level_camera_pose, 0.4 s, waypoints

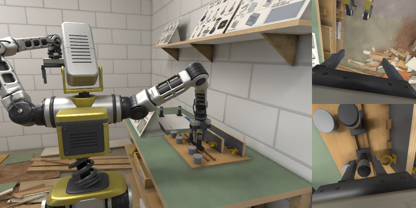R 254 454 1091, 0 100 1, 96 0 29, 47. L -533 125 1098, 0 100 0, -96 0 -27, 110. Base. Camera 1371, 0 22 98, 100 -1 0
R563614523500600501596500529047 L367531525500600500404500473110 B500500500

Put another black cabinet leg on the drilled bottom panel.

R563612523500600501596500529017
